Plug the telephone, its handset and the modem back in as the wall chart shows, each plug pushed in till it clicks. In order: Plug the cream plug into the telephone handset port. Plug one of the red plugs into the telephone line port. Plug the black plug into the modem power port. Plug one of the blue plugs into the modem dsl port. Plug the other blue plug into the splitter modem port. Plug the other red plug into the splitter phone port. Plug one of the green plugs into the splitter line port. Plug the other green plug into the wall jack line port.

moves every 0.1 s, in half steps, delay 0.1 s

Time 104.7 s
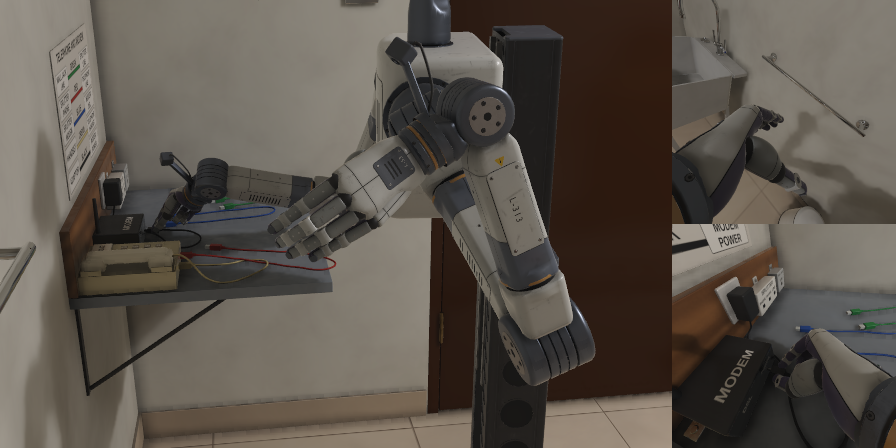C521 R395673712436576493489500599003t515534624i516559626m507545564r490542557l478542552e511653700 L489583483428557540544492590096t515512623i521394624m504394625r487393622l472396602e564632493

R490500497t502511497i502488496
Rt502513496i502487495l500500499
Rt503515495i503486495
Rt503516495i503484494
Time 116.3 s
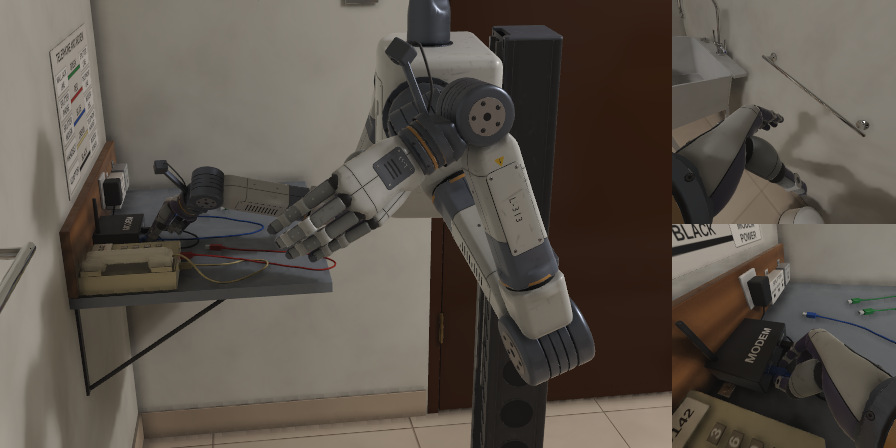C521 R395673697435576493490500599005t514533624i516562625m507545562r489543556l478541551e508656691 L489584483428557540543492590096t515512623i521394624m504394625r487393622l472396602e564632493

Ri499505500m500499504r500499503l501498505
Rt501496500i500502500m500499507r501498507l501499504
R504498501m500500504r500500504
R513478509t500499500r500500504l500500502
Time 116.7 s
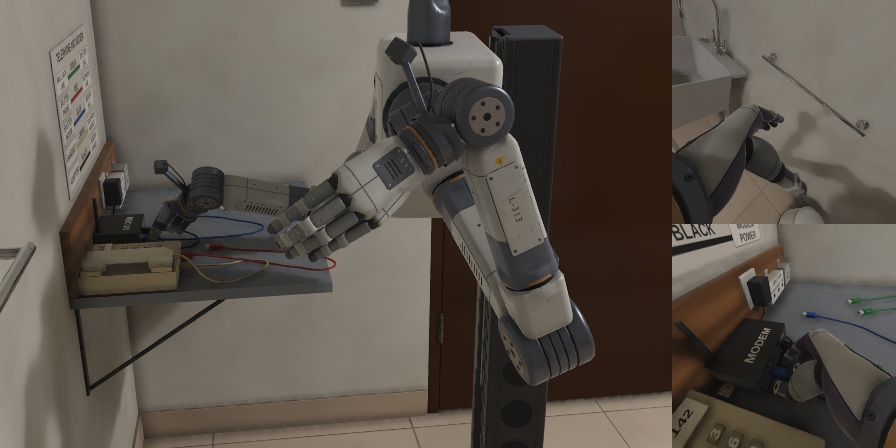C521 R395673697435576493490500599014t515527624i515568625m507543569r490541561l478540556e508656691 L489584483428557540544492590096t515512623i521394624m504394625r487393622l472396602e564632493

R523460522500498500500m499500502r500500502
R523466554m499500502r500500502l500500502e523490544
R518486584500496503500m500500502r500500502e532484558
R513500605500496503500m500500502l501500501e535478564
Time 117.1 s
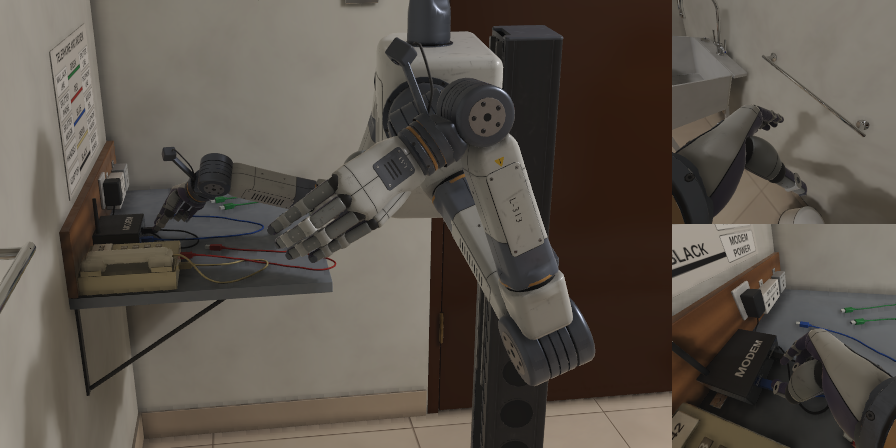C521 R399667704435576493489500599015t515526624i515568625m506543571r490541564l478540558e511655696 L489584483428557540544492590096t515512623i521394624m504394625r487393622l472396602e564632493

R512502610500494503500m500500502r500499501l501500501e535476561
R511502607m500500502r500499501e532474558
R513500605500496503500l500499501
R511500601499496504500
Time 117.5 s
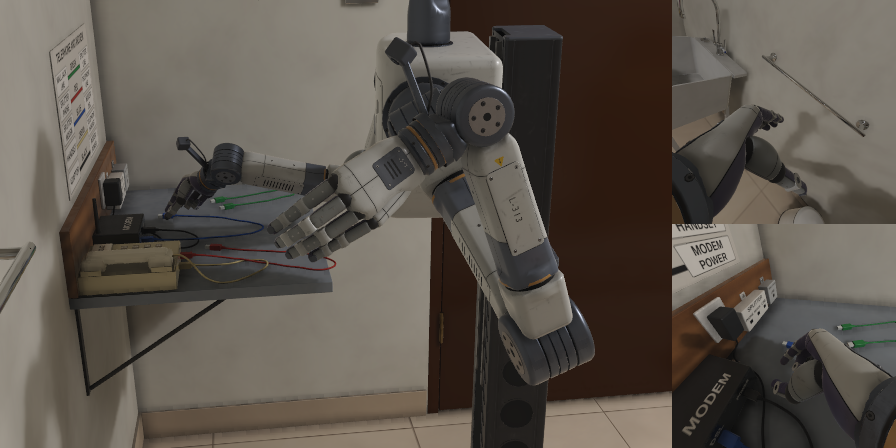C521 R401668725434575491486500599015t515526624i515568625m506543573r490540566l479540559e518650708 L489584483428557540544492590096t515512623i521394624m504394625r487393622l472396602e564632493

R512502594
R509502573499498502500
R506500552499498502500
R504500527e506486518
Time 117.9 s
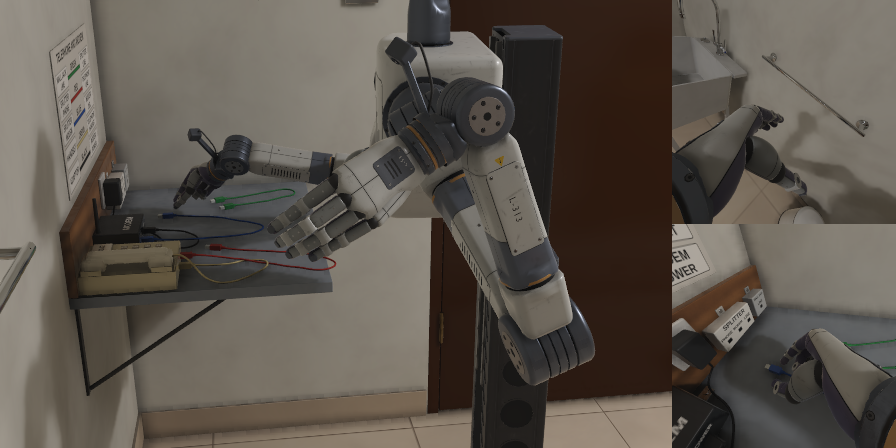C521 R403668743433573488483500599015t515526624i515568625m506543574r490540566l478539559e522646716 L489583483428557540544492590096t515512623i521394624m504394625r487393622l472396602e564632493

hold
R500500500
hold
hold
R489516501
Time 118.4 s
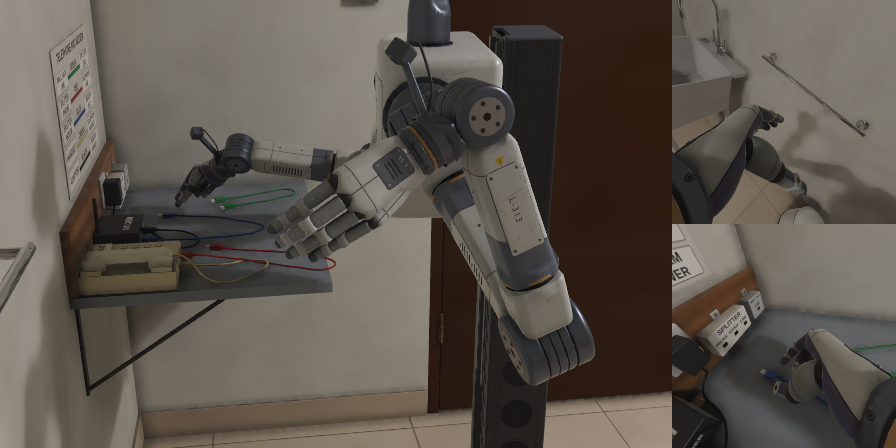C521 R403668745433573488483500599015t515526624i515568625m506543574r490540566l478539559e523644719 L489584483428557540544492590096t515512623i521394624m504394625r487393622l472396602e564632493

R482532503
R479538503
R480532502
R483524499t501504499i501495499r500500499
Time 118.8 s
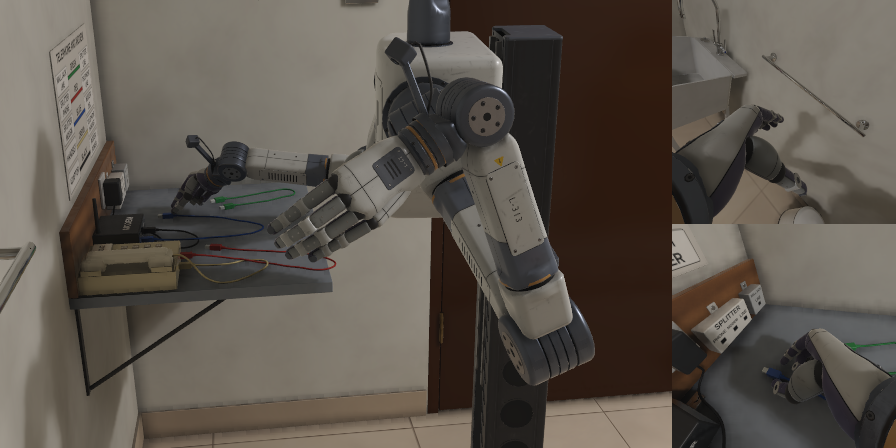C521 R400674745433573488483500599015t515526624i515568625m506543574r490540566l478539559e520645717 L489584483428557540544492590096t515512623i521394624m504394625r487393622l472396602e564632493

R486520498t500502500i500498500r500500499
R490512499t500503500i500497500
Rt501506499i501494499m500500498r500501498l501501498
Rt500501500i500498500m500500501r500500501l501500500
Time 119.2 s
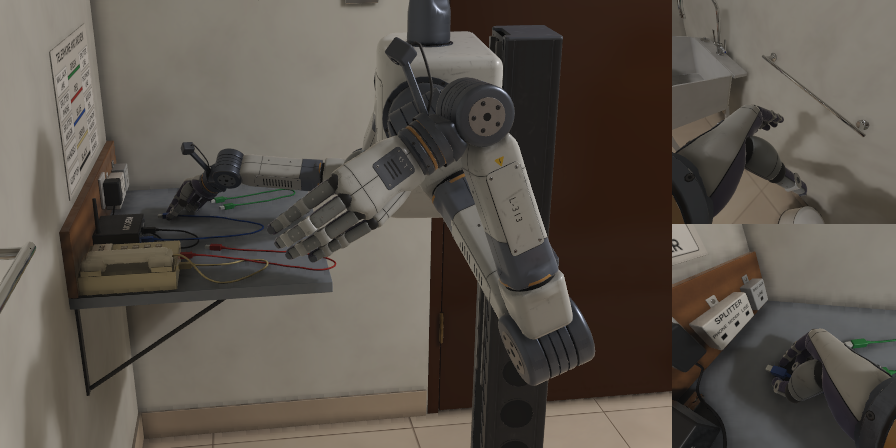C521 R397677745433573488483500599010t515529624i515564625m506543574r490540565l478539559e517646714 L489584483428557540544492590096t515512623i521394624m504394625r487393622l472396602e564632493

Rt500502501i500497501r500500501l500500501
Rt499501501
Rt499502501i500496500
R500502500t499504500i500493500
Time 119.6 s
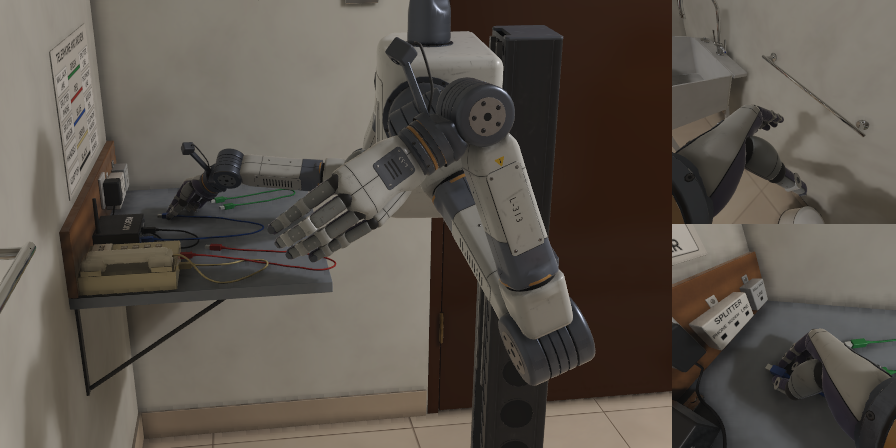C521 R398677745433573488483500599006t516532624i516561626m507543575r490540566l478539560e517646714 L489584483428557540544492590096t515512623i521394624m504394625r487393622l472396602e564632493

Rt499505500i500495500
Rt500504499i501495498m500500499
Rt500509497i501492496m500500497r500500498l501500498
Rt500512495i502489495r500500497
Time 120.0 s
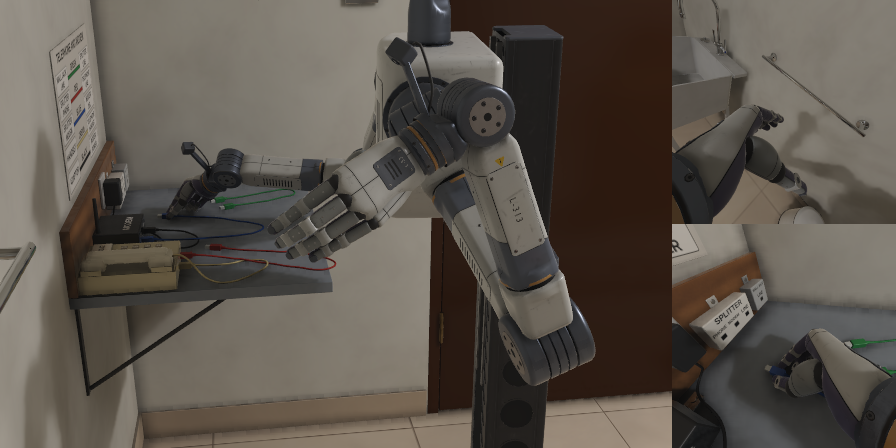C521 R398677745433573488483500599004t516532625i516558626m507543574r490540566l478539560e517646714 L489584483428557540544492590096t515512623i521394624m504394625r487393622l472396602e564632493

Rt500511496i502490496m500500497r500500497l501500497
Rm500500497r500500497
Rt500507498i501493498m500500497r500500497l501500497
Rt499504499i500496499m500500497r500500497
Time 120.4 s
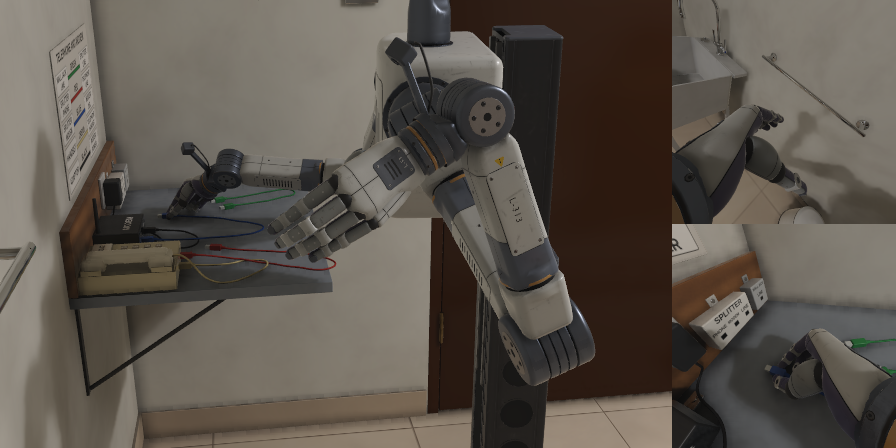C521 R398677745433573488483500599003t516533624i516558625m507543570r490540562l479539556e517646714 L489584483428557540543492590096t515512623i521394624m504394625r487393622l472396602e564632493

Rm500500497l500501498
Rt500505499r500501498
R499486502m500501498
R497460503r500502499
R479442516502502501500t500505499
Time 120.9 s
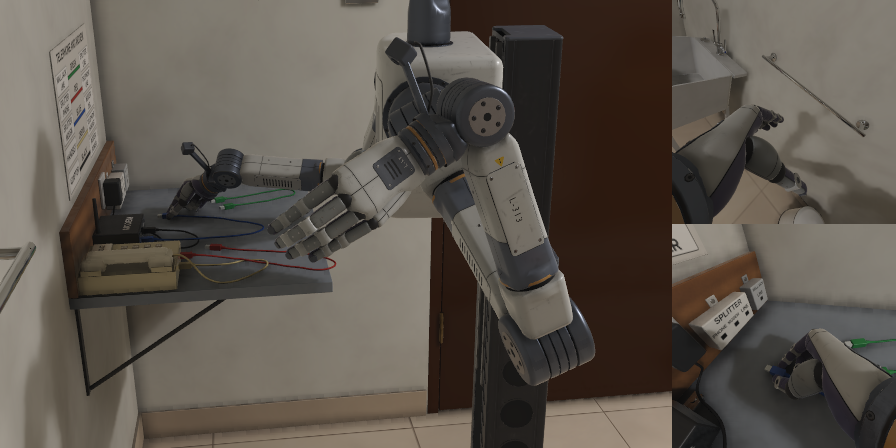C521 R398676745433573488483500599004t516533624i516558626m507544566r490541559l479540554e517646715 L489584483428557540544492590096t515512623i521394624m504394625r487393622l472396602e564632493

R450448537m500500501
R429464552501502498500e422462512
R423480553e417460505
R432490537500502500500t500506498i501494498e424466493
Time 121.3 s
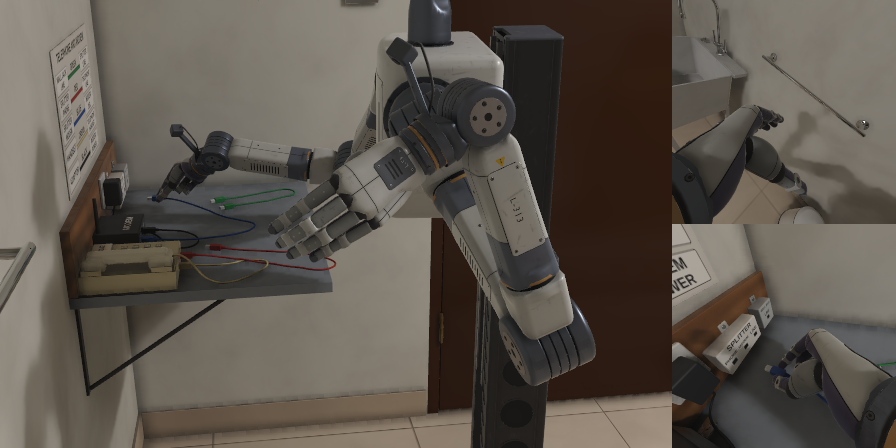C521 R389667751433573489484500599004t515533624i516559626m507544567r490542559l479540554e507641717 L489584483428557540543492590096t515512623i521394624m504394625r487393622l472396602e564632493

R446498514t500507498i501493498m500500499l500501499
R465502501t501508497i502492497m500500498r499500499
R483502499t501509497i501490497m500500497r499501498l500501498
Rt501505499i501494498
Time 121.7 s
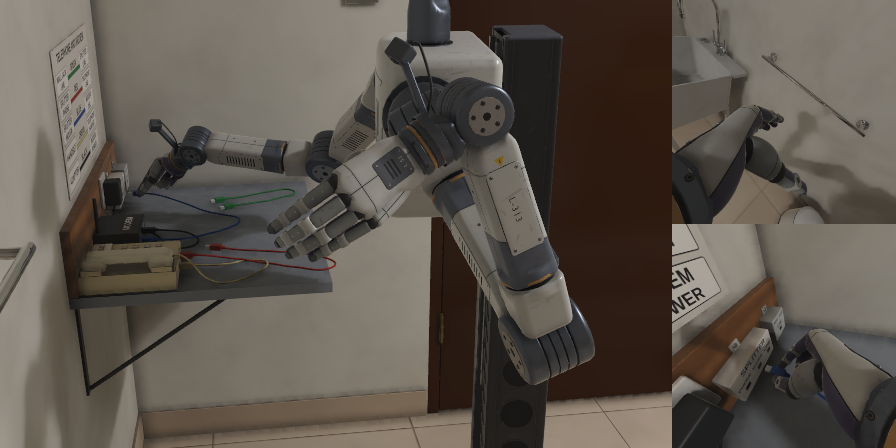C521 R378666756433573489485500599003t515533624i516558625m507545566r490542558l479541553e495636715 L489584483428557540543492590096t515512623i521394624m504394625r487393622l472396602e564632493

R500500500t501504499i501496499m499500500r500499500l501500500
Rm500500502r500499501
Rt501505499r500499502l500499501
Rt501506498i500494498
